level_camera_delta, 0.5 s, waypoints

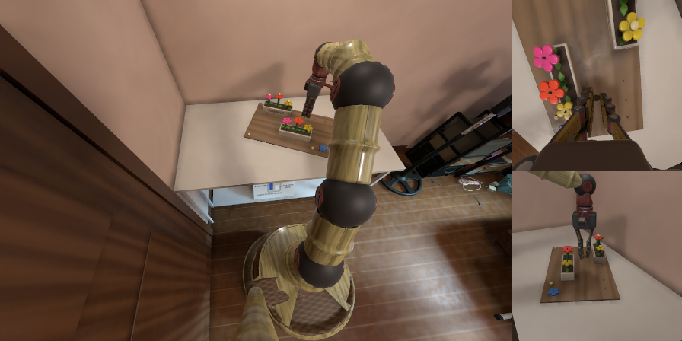R 270 617 714, 0 100 1, 43 -1 90, 12. Camera 730, 0 86 51, 100 0 0

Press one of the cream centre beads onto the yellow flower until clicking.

R501477425500484500488
